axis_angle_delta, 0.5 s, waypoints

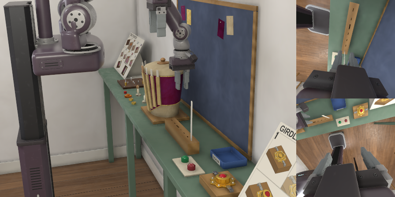R 314 -260 525, 0 0 -100, 0 -100 0, 94. L 466 -35 259, -1 1 -100, 100 4 -1, 24. Base. Camera -20 -1634 726, 20 93 -30, 98 -22 -3

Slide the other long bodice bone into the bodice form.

right position: 0.0 0.0 0.0
left position: 1.2 -8.8 -1.6; rotation: -0.89 -0.44 -0.10 0.5
base: 0.0 0.0 0.0
